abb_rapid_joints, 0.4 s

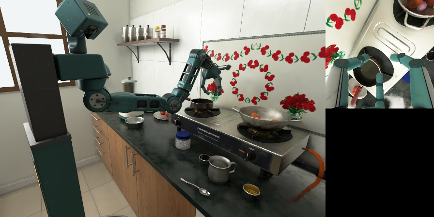R joints 21 74 82 13 -96 168, 671 -199 309, 34 -11 -93, -94 2 -35, 58, tips 0 -37 153, 33 19 153, -32 19 152. Torso joints 500. Base. Camera -181 -695 503, 64 71 -30, 74 -67 0
MoveAbsJ [21.2,74.3,81.6,12.8,-96.0,167.8], vmax, fine, tool0;
g_MoveTo 58.3;
Set_thumb [0.0,-37.4,152.7];
Set_index [32.5,18.8,152.5];
Set_middle [-32.4,18.7,152.4];
Set_torso [500.0];
Set_base [0.0,0.0,0.0];

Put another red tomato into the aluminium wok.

MoveAbsJ [11.1,72.6,86.0,11.4,-97.3,168.0], vmax, fine, tool0;
g_MoveTo 58.4;
Set_index [32.6,18.9,152.5];
Set_middle [-32.1,18.7,152.3];
